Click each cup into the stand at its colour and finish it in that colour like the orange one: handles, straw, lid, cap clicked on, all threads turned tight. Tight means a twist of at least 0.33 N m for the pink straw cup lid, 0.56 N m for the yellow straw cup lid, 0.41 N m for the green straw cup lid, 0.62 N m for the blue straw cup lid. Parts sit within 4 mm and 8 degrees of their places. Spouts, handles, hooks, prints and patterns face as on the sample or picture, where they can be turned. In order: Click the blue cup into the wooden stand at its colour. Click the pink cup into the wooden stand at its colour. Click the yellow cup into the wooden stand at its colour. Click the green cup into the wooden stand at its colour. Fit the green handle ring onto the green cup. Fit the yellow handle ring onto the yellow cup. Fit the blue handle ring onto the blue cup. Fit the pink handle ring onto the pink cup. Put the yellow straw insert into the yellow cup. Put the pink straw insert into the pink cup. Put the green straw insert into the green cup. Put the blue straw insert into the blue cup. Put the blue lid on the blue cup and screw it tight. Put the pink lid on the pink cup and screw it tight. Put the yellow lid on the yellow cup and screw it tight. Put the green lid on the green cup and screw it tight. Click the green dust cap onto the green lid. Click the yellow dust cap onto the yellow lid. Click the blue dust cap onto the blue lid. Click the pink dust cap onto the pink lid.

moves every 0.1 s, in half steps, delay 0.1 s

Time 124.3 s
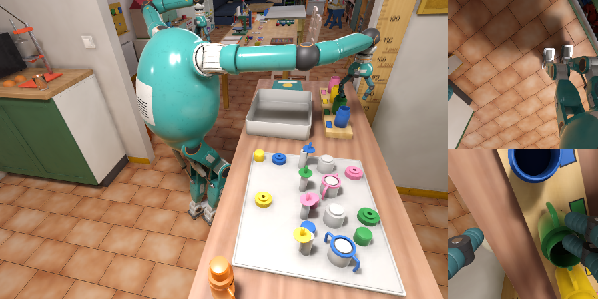C537 R629623486499600499417500556072t500455645i512544646m488544646e560568459 L463591640501600500556499417126t500575645i512426647m488426647e390545652

B467467433
B467467433
B468467435
B469469438
B472472443
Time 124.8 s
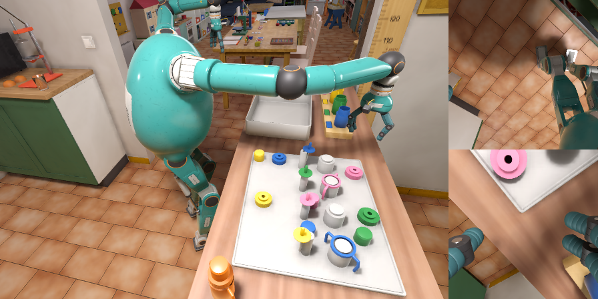C537 R610623422499600499432500574072t500455645i512544646m488544646e539568416 L483591610501600500536500407126t500575645i512426647m488426647e412545640

B476475450
B480479458
B484484468
B490489479
B496495490
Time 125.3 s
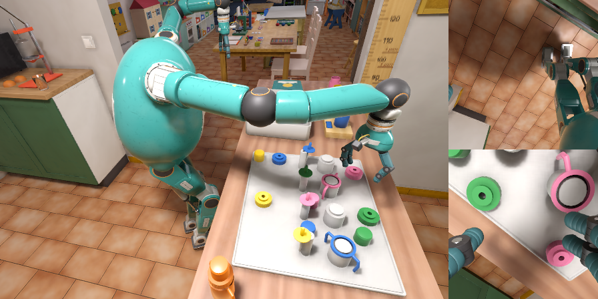C537 R586623378499600500446500584072t500455645i512544646m488544646e512568380 L493591585501600500520500402126t500575645i512426647m488426647e430545624

hold
hold
hold
hold
hold
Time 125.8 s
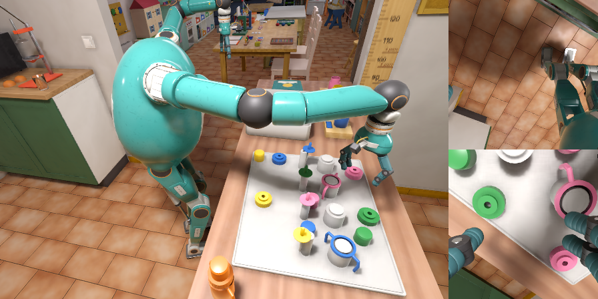C537 R586623378499600499446500584072t500455645i512544646m488544646e512568380 L493591585501600500519499402126t500575645i512426647m488426647e430545624

hold
hold
R492496486500492500500
R481490467500480500500
R465486441500460500500
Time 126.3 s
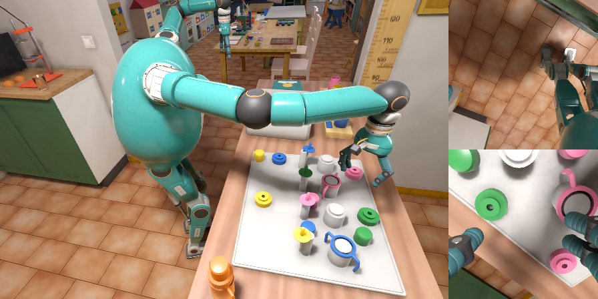C537 R584622374499600499440500580072t500455645i512544646m488544646e510567378 L493591585501600500519499402126t500575645i512426647m488426647e430545624

R454488419500438500500
R446492407500422500500
R445496406500414500500
R446502407500410500500
R449514410500412500500
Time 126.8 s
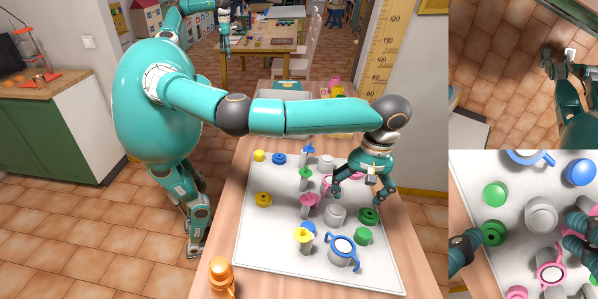C537 R572620353500600499404500529072t500455645i512544646m488544646e500565368 L493591585501600500519499402126t500575645i512426647m488426647e430545624

R457540424500418500500
R468564444500426500500
R482570468500444500500
R493562485500464500500
R499544496
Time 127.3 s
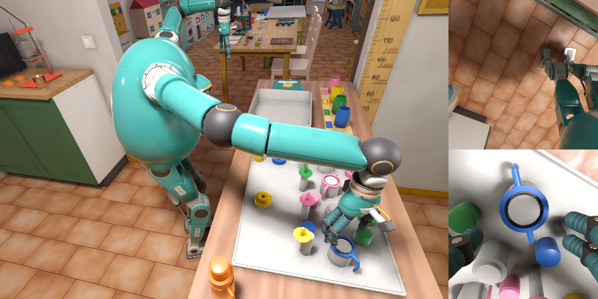C537 R563634337500600500406500466072t500455645i512544646m488544646e493568363 L493591585501600500519499402126t500575645i512426647m488426647e430545624

R500530500500496500500
hold
R498504501
R500500500
hold
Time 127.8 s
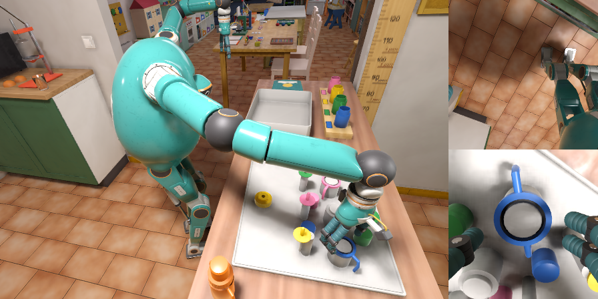C537 R562639337500600500408500462072t500455645i512544646m488544646e493571363 L493591585501600500519499402126t500575645i512426647m488426647e430545624

hold
hold
hold
R501500502
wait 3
R502508499
R505518496
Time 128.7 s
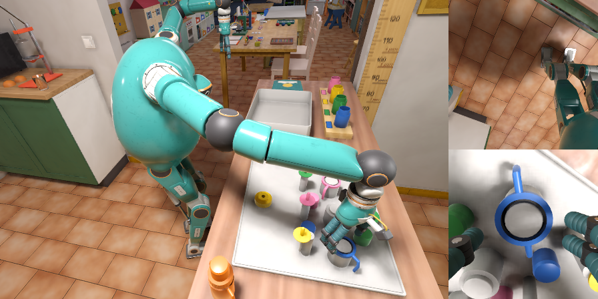C537 R563639337500600500408500462072t500455645i512544646m488544646e493571363 L493591585501600500519499402126t500575645i512426647m488426647e430545624

R503524495
R500522497497500500500
R500516500
R500510500
hold
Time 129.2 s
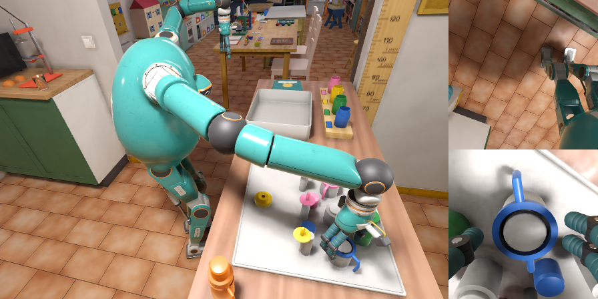C537 R563644337500600499408500462072t500455645i512544646m488544646e494574364 L493591585501600500519499402126t500575645i512426647m488426647e431545624

hold
hold
R500502500t500509500i500491500m500491500
Rt500513500i500488500m500488500
Rt500512500i500488500m500488500
Rt500502500i500498500m500498500
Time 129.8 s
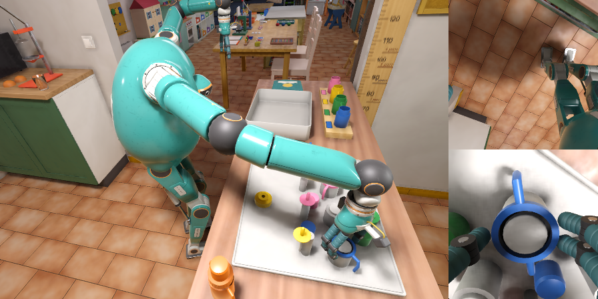C537 R563645337500600499408500462054t500464645i512535646m488536647e495574364 L493591585501600500519499402126t500575645i512426647m488426647e430545624

Rt500505499i500497499m500496499
Rt500511498i500493499m500492499
Rt500513498i500491499m500490499
R500488500t500514498i500490499m500489499
R500474500i500489498m500488498
R502450499t500513497
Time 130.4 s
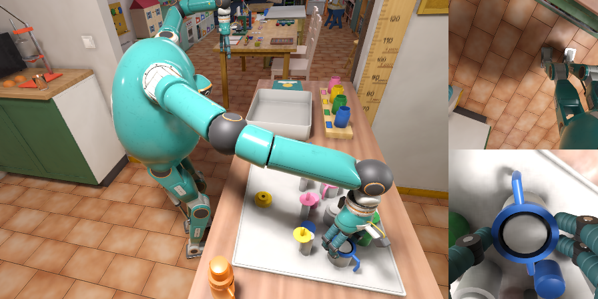C537 R563644337500600499408500462052t500466645i512535646m488535647e494574364 L493591585501600500519499402126t500575645i512426647m488426647e431545624

R500430500
R500416500
R500416500
R500436500
R500462500
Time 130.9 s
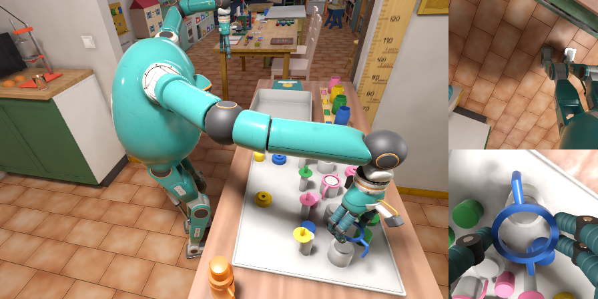C537 R564626336500600499408500462052t500466645i512534646m488535647e493566363 L493591585501600500519500402126t500575645i512426647m488426647e430545624

R500482500
hold
hold
hold
B501501501
B503505502
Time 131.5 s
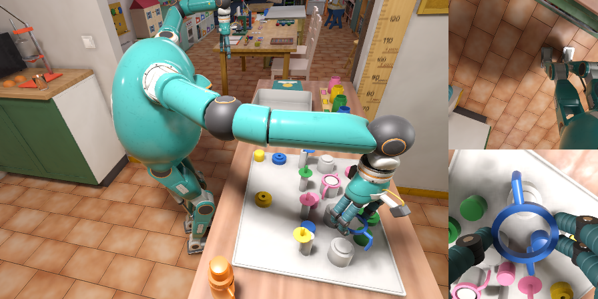C537 R564620337500600499408500462052t500466645i512534646m488535647e494564364 L493591585501600500519499402126t500575645i512426647m488426647e430545624

B505510504
B508516507
B511521510
B514525512
B515528513
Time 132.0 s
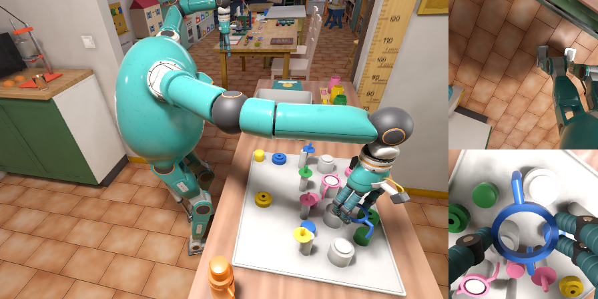C537 R570620348500600499409500459052t500466645i512534646m488535647e500564376 L493591595501600500522500402126t500575645i512426647m488426647e429545634

B517532514
B518534515
B518535516
B519536517
R499500498 B519537517
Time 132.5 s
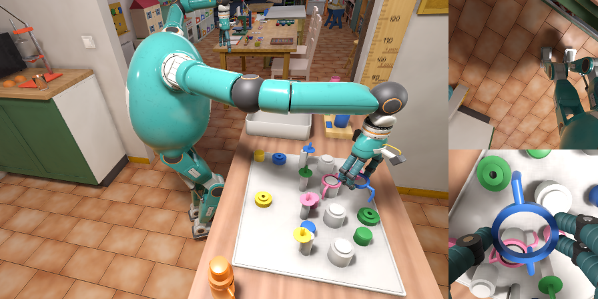C537 R582620374500600499411500455052t500466645i512534646m488535647e510564395 L493591616501600500527499404126t500575645i512426647m488426647e427545650

B519536516
B518534515
B516531514
B514527513
R498500497502500499500 B513524511
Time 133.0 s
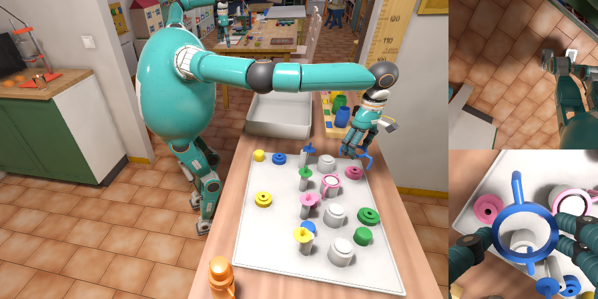C537 R594620404500600499414500449052t500466645i512534646m488535647e521564421 L491591640501600500533499405126t500575645i512426647m488426647e423545671

B511519509
B508515506
R502502499 B505510504
hold
hold
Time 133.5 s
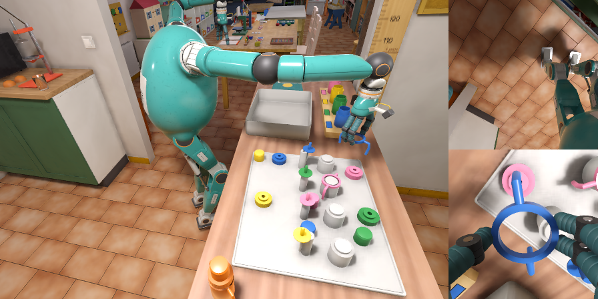C537 R600620420500600499415500447052t500466645i512534646m488535647e526564435 L489591653501600500535499407126t500575645i512426647m488426647e421545681

hold
hold
hold
R503496519500504500500
R511494540500510500500
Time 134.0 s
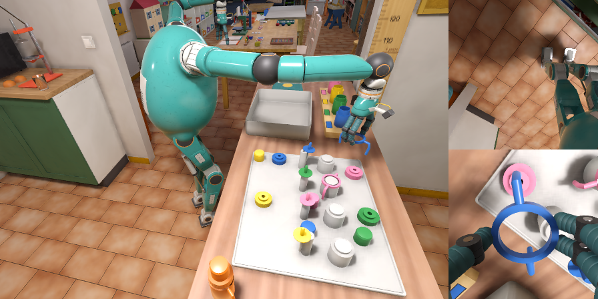C537 R600620419501600500415500447052t500466645i512534646m488535647e526564435 L489591652501600500536499407126t500575645i512426647m488426647e421545681

R520488569500520500500
R527484595500532500500
R533480612500542500500
R535480620500548500500
R537482624500552500500
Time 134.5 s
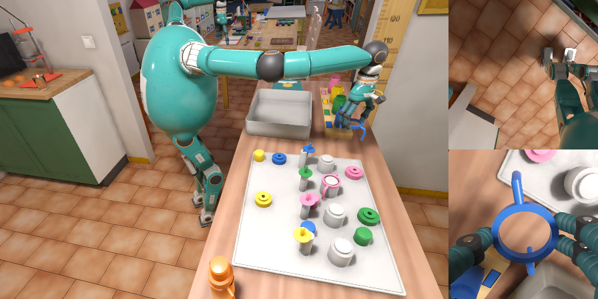C537 R606617440501600499405500468052t500466645i512534646m488535647e531564439 L489591652501600500536500407126t500575645i512426647m488426647e421545681

R536484622500552500500
R534486619500550500500
R531490613500546500500
R527500597502538499500
R522510577500530500500
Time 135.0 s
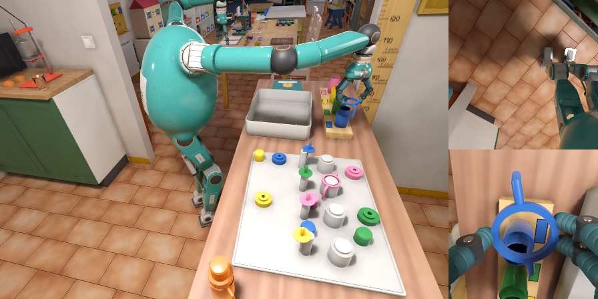C537 R616613476500600498402500517052t500466645i512534646m488535647e544565460 L489591653501600500536500407126t500575645i512426647m488426647e421545681

R518522557500522500500
R512534542500514500500
R506546524500508500500
R504552511
R502542503
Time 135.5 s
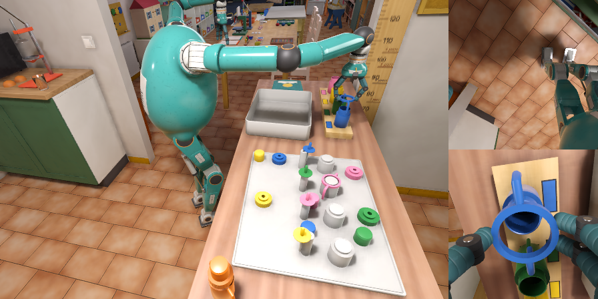C537 R619620488500600498405500532052t500466645i512534646m488535647e548568468 L489591653501600500535500407126t500575645i512426647m488426647e421545681

R500530500
R500514500
hold
hold
hold
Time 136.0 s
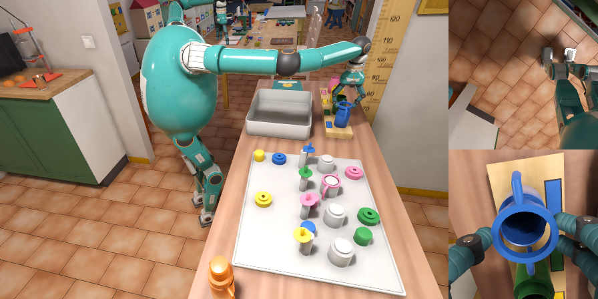C537 R619627488500600498405501532052t500466645i512534646m488535647e548572468 L489591652501600500536499407126t500575645i512426647m488426647e421545681

hold
hold
R499500498
hold
R499500498
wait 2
R500500500500502500500
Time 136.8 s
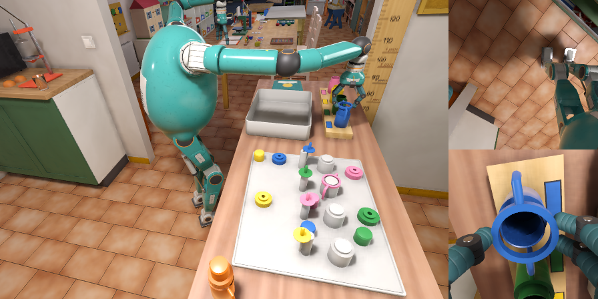C537 R619627488500600498405501532052t500466645i512534646m488535647e548572467 L489591652501600500536499407126t500575645i512426647m488426647e421545681

R503504501502502499500
R505508502502504499500
R504510500503502501500
R502510499t500514497i500490499
R500510500
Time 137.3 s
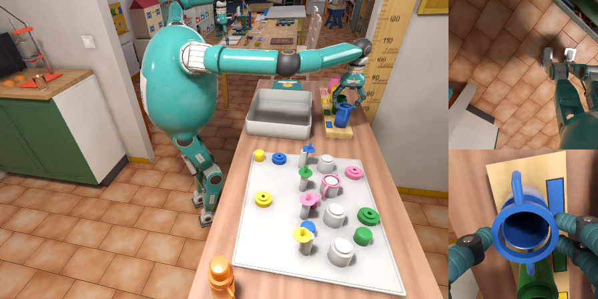C537 R620629488500600500406500534052t500466645i512534646m488535647e548573468 L489591652501600500536499407126t500575645i512426647m488426647e421545681

R501510502
R501510502
R500512500
R500512500
R500512500
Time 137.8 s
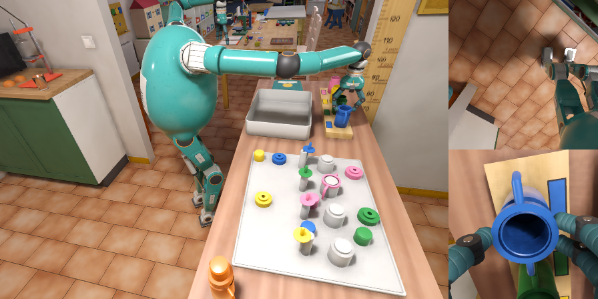C537 R620631488500600500406500534052t500466645i512534647m488535647e548574468 L489591652501600500536499407126t500575645i512426647m488426647e421545681

R500512500
R500510500
R500510500
R500510500
R500510500
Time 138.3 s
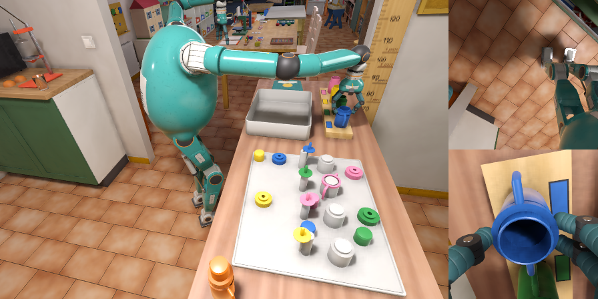C537 R620635488500600500406500534052t500466645i512534647m488535647e548575468 L489591652501600500536499407126t500575645i512426647m488426647e421545681

R500510500
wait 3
Rt500510498i500493499m500491499
R499502498t500503500i500497500m500497500
Rt500499500i500501500m500501500
Rt500498500i500502500m500502500
Rt500497500i500504500m500503500
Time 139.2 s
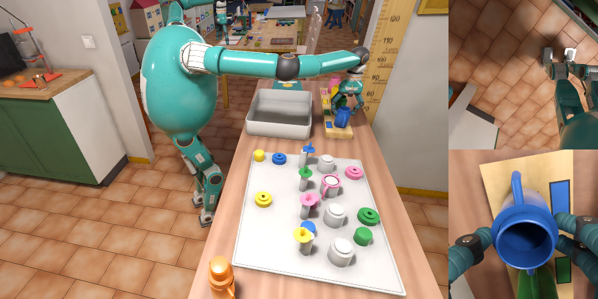C537 R620636488500600500406500534054t500464646i512535647m488535647e548576468 L489591653501600500536499407126t500575645i512426647m488426647e421545681

Rt500496500i500504500m500504500
Rt500492500i500507500m500507500
Rt500494500m500505500
hold
R500496500t500497500i500503500m500503500
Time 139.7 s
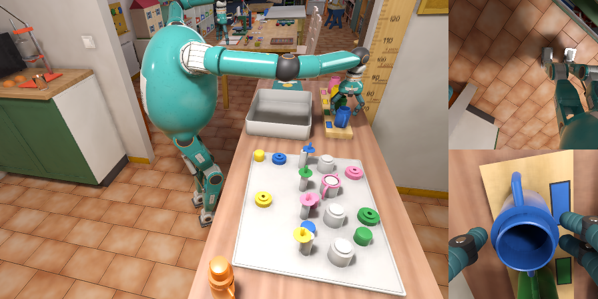C537 R620636488500600500406500534067t500457645i512541647m488542647e548576468 L489591652501600500536499407126t500575645i512426647m488426647e421545681

R500482500
R499462498
R491434484500504500500
R482414464500506500500
R469416435500510500500
